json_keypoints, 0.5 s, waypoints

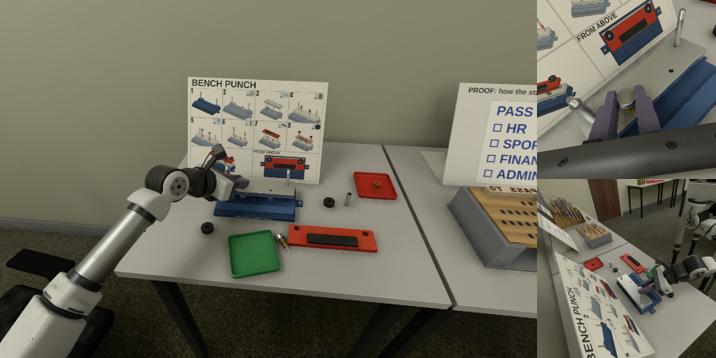R 763 123 75, 69 -50 -53, -58 -81 0, 20. Base. Head 5 40. Camera 255 7 516, 76 6 -64, 8 -100 0
{"arm": {"points": [680.3, 182.6, 138.2, 774.8, 139.1, 75.1, 751.2, 106.3, 75.3]}, "base": [0.0, 0.0, 0.000], "head": [0.080, 0.699]}

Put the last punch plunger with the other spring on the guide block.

{"arm": {"points": [679.0, 185.0, 147.3, 776.2, 146.8, 82.8, 745.4, 104.3, 82.8]}, "base": [0.0, 0.2, 0.000], "head": [0.079, 0.699]}
